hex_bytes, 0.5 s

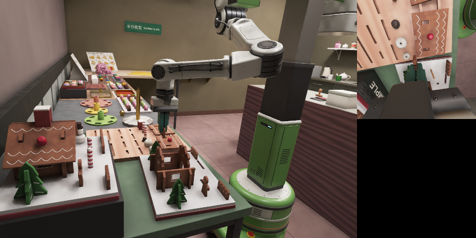R -39 302 803, -1 100 0, 94 1 35, 7. Base. Camera 404, 2 31 95, 100 -7 0

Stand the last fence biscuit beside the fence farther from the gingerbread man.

352BC47D37FA80587FEA8800800800
